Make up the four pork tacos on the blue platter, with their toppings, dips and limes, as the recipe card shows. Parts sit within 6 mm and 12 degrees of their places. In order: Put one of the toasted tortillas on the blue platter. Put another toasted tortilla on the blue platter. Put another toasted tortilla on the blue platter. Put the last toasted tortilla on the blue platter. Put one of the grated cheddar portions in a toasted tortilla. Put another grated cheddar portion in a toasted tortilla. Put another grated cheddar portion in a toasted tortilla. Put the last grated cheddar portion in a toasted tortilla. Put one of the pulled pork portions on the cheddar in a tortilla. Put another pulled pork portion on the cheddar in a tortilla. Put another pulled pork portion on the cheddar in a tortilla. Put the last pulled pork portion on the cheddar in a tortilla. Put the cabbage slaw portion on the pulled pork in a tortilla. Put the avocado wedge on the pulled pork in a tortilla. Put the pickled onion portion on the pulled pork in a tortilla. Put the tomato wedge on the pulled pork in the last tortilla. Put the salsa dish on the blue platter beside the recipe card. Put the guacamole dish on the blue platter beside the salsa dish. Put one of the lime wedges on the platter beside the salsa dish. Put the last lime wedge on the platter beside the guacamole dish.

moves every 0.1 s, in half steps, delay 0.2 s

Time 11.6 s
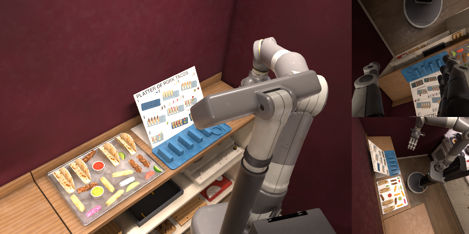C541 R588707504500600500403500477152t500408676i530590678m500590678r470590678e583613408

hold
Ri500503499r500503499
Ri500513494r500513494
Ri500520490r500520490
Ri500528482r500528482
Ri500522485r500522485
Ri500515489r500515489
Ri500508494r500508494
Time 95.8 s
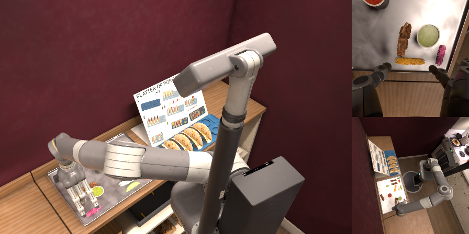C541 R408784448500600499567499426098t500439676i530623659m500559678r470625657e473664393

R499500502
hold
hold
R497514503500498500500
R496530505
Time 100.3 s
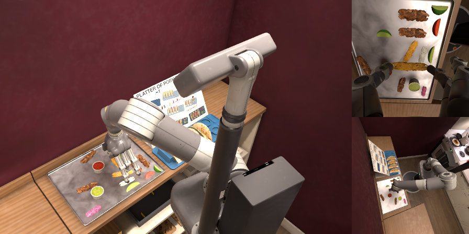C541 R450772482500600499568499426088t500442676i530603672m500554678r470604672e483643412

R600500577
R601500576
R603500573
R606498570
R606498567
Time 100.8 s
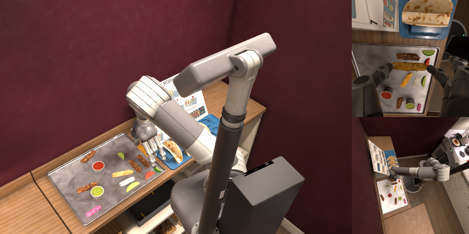C541 R480772505500600499568499426088t500442676i530603672m500554678r470604672e487638430

R608500564
R608502561
R600504554
R588506550
R564512535
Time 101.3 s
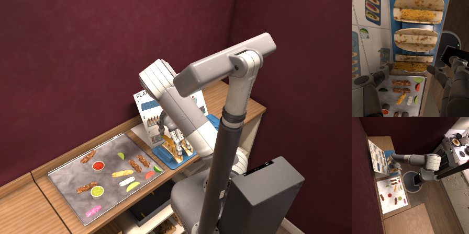C541 R510773523500600499568499426088t500442676i530603672m500554678r470604672e494637450

R537514521
R515508510
R503502503
hold
hold
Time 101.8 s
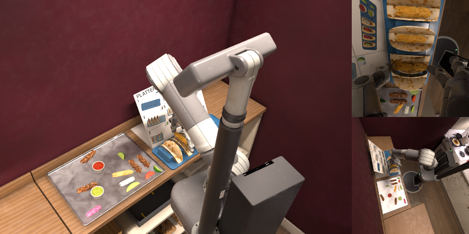C541 R522775530500600499568499426088t500442676i530603672m500554678r470604672e498639462

hold
R501512498
R501526496
R500542497
R500550500
R500544500
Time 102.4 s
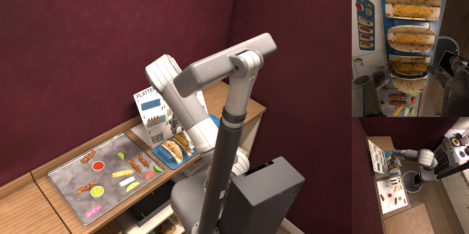C541 R522778529501600499568499426088t500442676i530603672m500554678r470604672e498640463

R500534500
R500524500
R500516500
hold
hold
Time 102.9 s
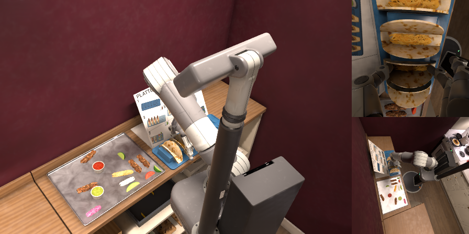C541 R522789529501600499567499426088t500442676i530603672m500554678r470604672e496646470

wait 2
R500500500t500503500m500496500
Rt500501500m500499500
Rt500498500m500502500
Rt500497500m500503500
Rt500496500m500504500
Rt500496500
Ri500507496m500503500r500507496
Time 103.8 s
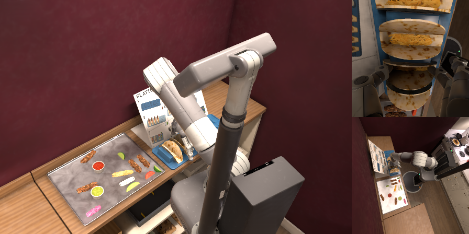C541 R522790529501600499568499426093t500441676i530603672m500556678r470604672e496647470

Ri500513492r500513492
Ri500514491r500515490
Ri500513491r500513490
R500492500i500510493r500509493
R500478500i500506495r500506495
R495458496i500503497
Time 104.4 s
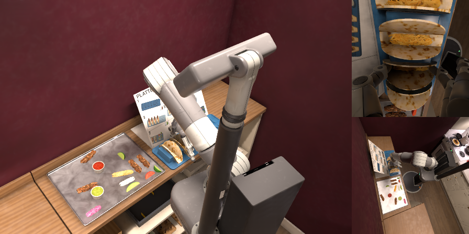C541 R522790529501600499568499426099t500438676i530618663m500560678r470618663e496647470

R485438490i500502498r500501499
R462440474i500504496r500503497
R432460457500498500500
R408482442500488500500
R397494436500472497500
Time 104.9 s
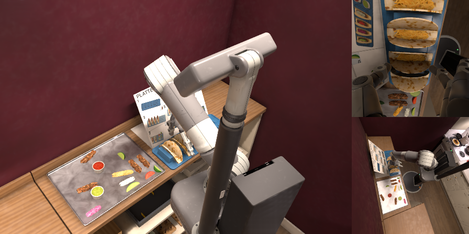C541 R520779528500600500567499426099t500438676i530622660m500560678r470622660e497639460

R396500432498458499500
R394502433500450500500
R396502435500444500500
R393502432499438502500
R393502432499436502500
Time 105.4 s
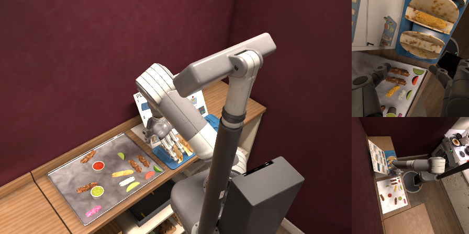C541 R491775509501600500586499449099t500438676i530622660m500560678r470622659e492635441

R396504435500438500500
R402510437500442500500
R409516440499446502500
R429522454499458502500
R458524473499474502500
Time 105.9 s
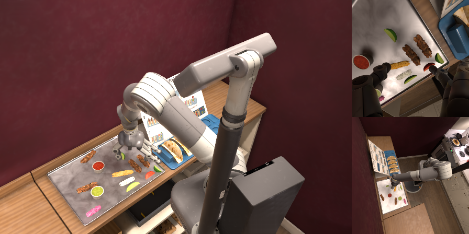C541 R462777491502600501600498506099t500438676i530622660m500560678r470622659e490635430

R479520488499488502500
R494510498
hold
hold
hold
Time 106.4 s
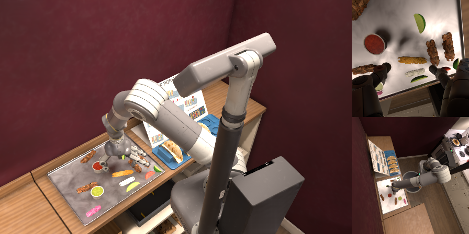C541 R451782484502600501596498528099t500438676i530622660m500560678r470622659e486639428

hold
R500502500500498500500t500505500i500503497m500495500r500502498
R500506500
R502510501m500495500
R502510501t500503500m500495500r500503497
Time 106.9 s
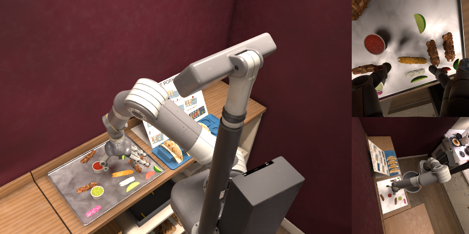C541 R451782484501600501596499529098t500438676i530622660m500559678r470622659e486639428

R500508500m500496500
R500508500t500497500m500499500
R500518500t500505500i500502498m500490499r500502498
R500526500t500502500i500504497m500499500r500504496
R500526500t500505500r500504496
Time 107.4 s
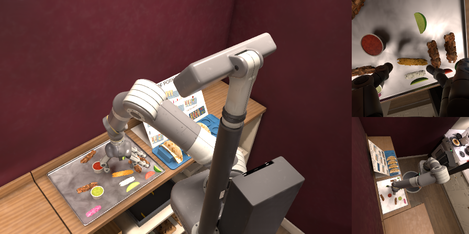C541 R451785484501600501596499529088t500441676i530621660m500552678r470621660e485640429

R500518500i500505496
R500510500i500502498r500503497
hold
Rr500503497
Ri500502498r500503497
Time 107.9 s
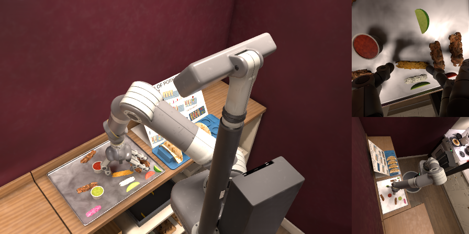C541 R451790484501600501596499529082t500446676i530625657m500551678r470620661e482644431

Rm500499500r500503497
R500502500499500502500r500506494
hold
hold
R491502495
R481502492
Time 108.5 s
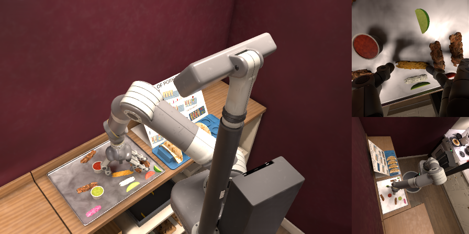C541 R451790484501600500596499529082t500446676i530622659m500551678r470618662e482644431

R469502490
R466502490
R469502490m500497501
R475502492
R484502494m500496501
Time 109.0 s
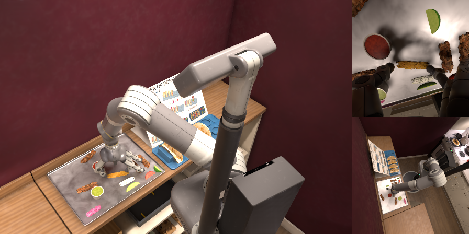C541 R445790482501600500596499529084t500446676i530622659m500553678r470619662e480646429

Rm500495500
Rm500494500
Rm500493500
hold
Rm500493500
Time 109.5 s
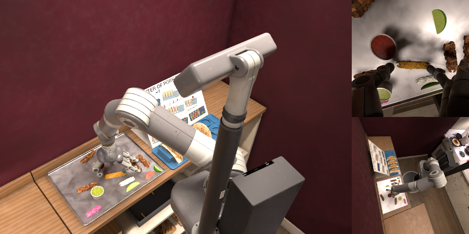C541 R442790481502600500596498529084t500446676i530622659m500553678r470619662e479647428

hold
hold
Rm500494500
R500496500t500494500m500502500
R503476500t500491500m500506501
R510460503t500492500m500510500
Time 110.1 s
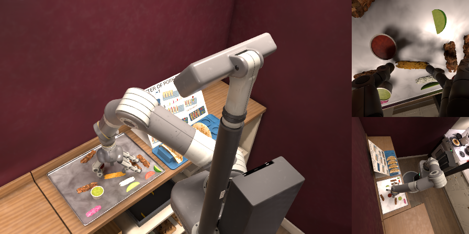C541 R442790481501600500596498529082t500446676i530622659m500551678r470619662e479647428

R521458507m500508500
R521470507499498502500m500505499
R510488503
hold
R500500500
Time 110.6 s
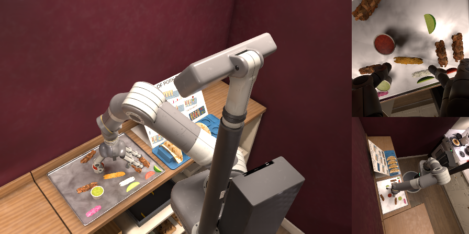C541 R445783482500600500596500529097t500438676i530622659m500558678r470619662e485640427

hold
hold
hold
R494514498501500498500
R490528497
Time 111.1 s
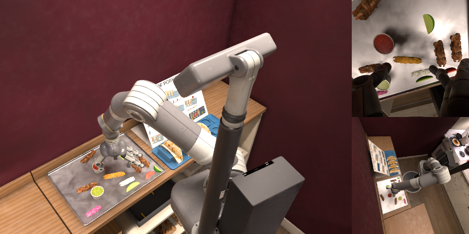C541 R446782482500600500595500530099t500438676i530622659m500560678r470619662e485640428

R491542498501502498500
R497546500
R500536500
R500522500
hold
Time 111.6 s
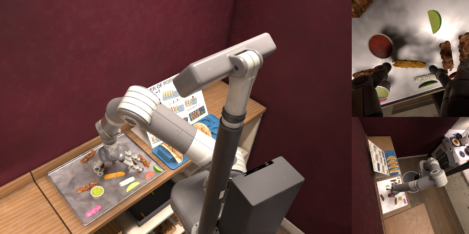C541 R444790482501600500596498529099t500438676i530622659m500560678r470619662e480646428

hold
hold
Rt500507500m500494500
hold
Rt500506500
Rm500494500
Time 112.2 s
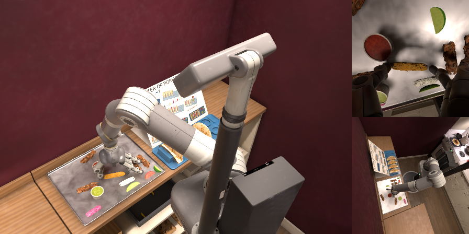C541 R444793482501600501596499529098t500438676i530622659m500560678r470619662e479647429

Rt500498500i500502498m500498500
Rt500502500i500501499m500493500r500504496
Rt500504500i500498502m500492500r500501499
Rt500505500i500497503m500491500r500499500
Rt500506500i500496503r500499501
Ri500496503m500492500
Rt500506500i500497502r500501499
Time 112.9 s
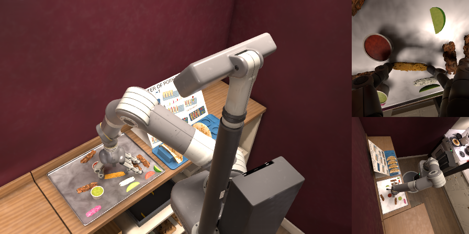C541 R444793482501600501596499529089t500441676i530619662m500554678r470615665e479647429

Ri500495503m500491500
hold
R500498500t500506500i500494504r500498502
R500486500i500493505r500496503
R500466500i500493505
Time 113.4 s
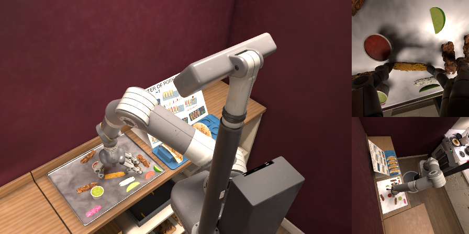C541 R444793482501600501596499529088t500442676i530614665m500553678r470615665e479647429

R500444500i500494504
R511432506500506500500i500496502r500498501
R532430521500516500500r500498501
R559444538500530500500
R583464556500542500500i500499501r500497502
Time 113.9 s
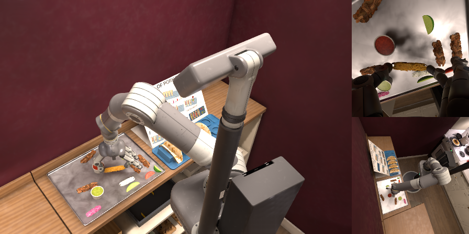C541 R446780483501600501597499526088t500442676i530605671m500553678r470610668e484641426

R597482565498550499500r500496502
R602492569498552499500
R604498568501554498500
R606500567501554498500r500498501
R608500561500552500500
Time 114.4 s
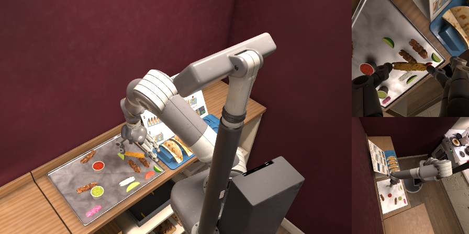C541 R467772497500600500599500488088t500442676i530604672m500553678r470606671e492634432

R610500555500552500500
R607502547500550500500
R599504538501546498500e499512536
R578508528500536497500
R550514518500522500500
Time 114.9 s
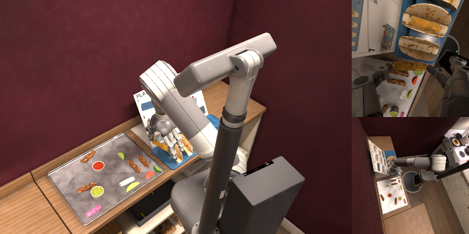C541 R499773514500600500578500437088t500442676i530604672m500553678r470604671e495633443

R528514510501512498500
hold
hold
R498500499
hold
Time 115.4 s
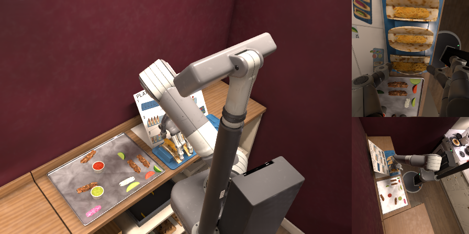C541 R509775518501600500567499426088t500442676i530604672m500553678r470604671e494636449

hold
hold
R498512499499500502500
R498526499
R500542500
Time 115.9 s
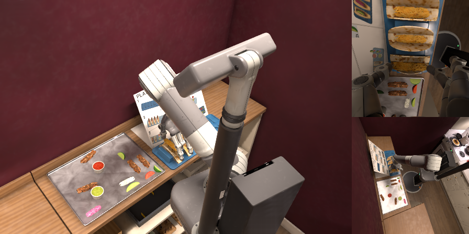C541 R509775518501600500567499426088t500442676i530604672m500553678r470604671e494636449

R501550498
R501544498
R502534501500500500500
R502524501
R500516500
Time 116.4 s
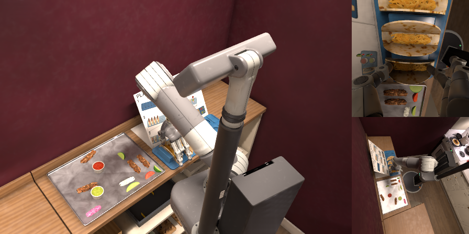C541 R509787517501600499567499426088t500442676i530604672m500553678r470604671e491642456

hold
hold
R500500500
hold
Rt500505500m500494500
Rt500502500m500498500
